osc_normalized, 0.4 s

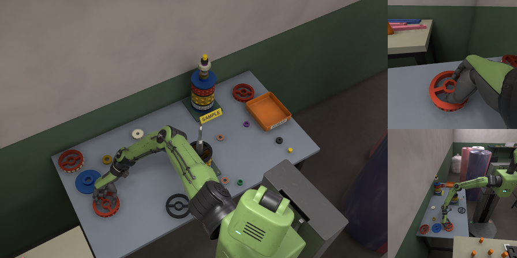R 265 -594 25, 28 45 -85, 85 -52 0, 30, tips 15 16 124, 15 78 125, 6 44 74, -10 40 66. Base. Camera 424 208 1590, -35 -46 -81, -81 59 2

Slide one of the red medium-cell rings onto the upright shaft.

[-0.003, 0.002, -0.026, 0.001, 0.000, -0.032, 0.47, -0.001, 0.032, 0.000, -0.003, -0.026, 0.000, 0.000, 0.000, 0.000, 0.000, 0.000, 0.000, 0.000, 0.000, 0.000]
